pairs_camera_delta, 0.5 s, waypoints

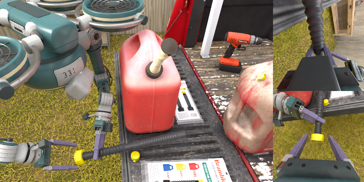R -238 246 777, 69 27 68, 15 86 -49, 74. L -152 257 807, -10 96 -25, -20 -26 -94, 31. Camera 1516, 0 -75 -66

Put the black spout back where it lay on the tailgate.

R: position x=+15 y=+19 z=+40 rotation rx=+0.0 ry=-0.8 rz=-0.1 | L: position x=+1 y=+0 z=-1 rotation rx=+0.0 ry=+0.1 rz=-0.3 grip=-30
